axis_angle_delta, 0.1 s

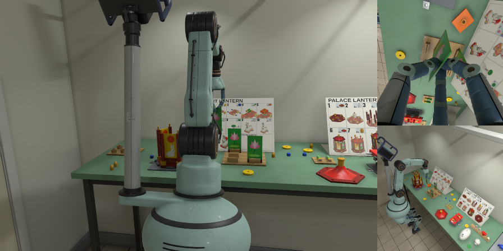R 408 15 1054, 0 0 -100, 97 -25 0, 0, tips 0 -9 147, 6 4 146, -5 4 146. Base. Camera -925 -195 1274, 95 24 -21, 24 -97 -4

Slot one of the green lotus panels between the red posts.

position: -1.8 3.9 2.3; rotation: 0.00 0.00 -1.00 9.0; gripper: 0.5; thumb: 0.0 1.5 -0.8; index: -1.6 -1.0 -1.1; middle: 1.6 -1.1 -1.2
base: 0.0 0.0 0.0
